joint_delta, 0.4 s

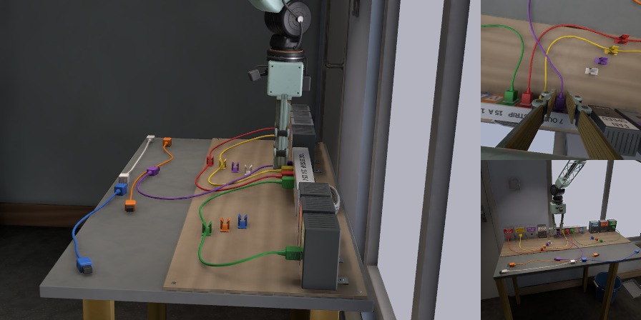R joints -32 62 73 0 46 31, 845 503 876, -1 0 -100, -1 100 0, 31. Torso joints 222. Base. Camera 820 -1160 1330, -4 96 -27, 100 5 3

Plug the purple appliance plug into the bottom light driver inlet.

R492470539498486490505 B500500500
